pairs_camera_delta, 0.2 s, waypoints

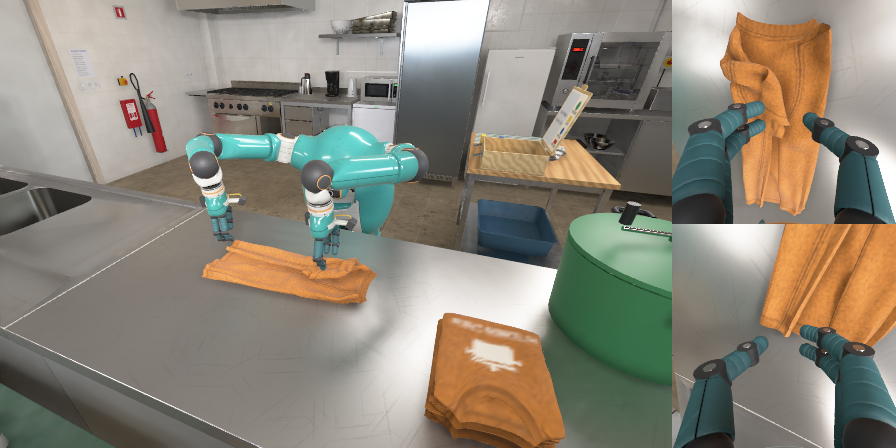R -329 22 989, 4 74 67, 5 67 -74, 34, tips 0 -26 146, 12 25 147, -12 25 147. L -24 85 837, 7 80 60, -30 59 -75, 41, tips 0 30 146, 12 -29 147, -12 -28 147. Base. Camera 576, -1 -88 -48

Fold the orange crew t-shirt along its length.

R: position x=+0 y=-12 z=-2 rotation rx=-2.8 ry=-4.8 rz=-2.7 grip=+3 thumb thumb_x=+0 thumb_y=-1 thumb_z=+0 index index_x=+0 index_y=+1 index_z=+0 middle middle_x=+0 middle_y=+1 middle_z=+0 | L: position x=-4 y=-14 z=-11 rotation rx=-1.5 ry=+2.3 rz=+2.4 grip=+4 thumb thumb_x=+0 thumb_y=+2 thumb_z=+0 index index_x=+0 index_y=-1 index_z=+0 middle middle_x=+0 middle_y=-3 middle_z=+0 | base forward=+0 left=+0 turn_left=+0.0
